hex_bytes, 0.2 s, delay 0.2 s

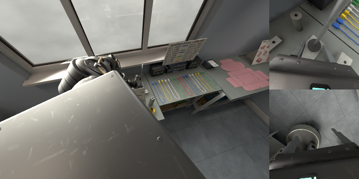R 238 956 -394, 0 100 -1, -17 -1 -99, 110. L 62 829 615, 50 71 50, 71 0 -70, 58. Base. Head 55 57. Camera 1610, 0 84 55, 100 0 0

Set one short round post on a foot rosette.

80080080080080080000082A6866D280080080079F800800800800800
